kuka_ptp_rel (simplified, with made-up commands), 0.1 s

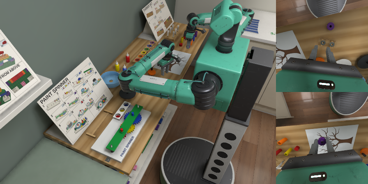R joints 89 102 -88 137 -89 90 -150, 325 -453 126, 0 0 -100, -9 100 0, 27. L joints 78 0 -87 106 79 -96 84, 386 -135 78, 0 -1 -100, 37 93 -1, 30. Torso joints 682. Base. Camera 0 1052 1050, 33 -66 -68, -90 -44 0

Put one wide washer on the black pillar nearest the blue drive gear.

R: GRIP(0.0)
L: PTP_REL {A1 -0.08, A2 0.07, A3 -0.09, A4 0.07, A5 -0.10, A6 0.07, A7 0.01}
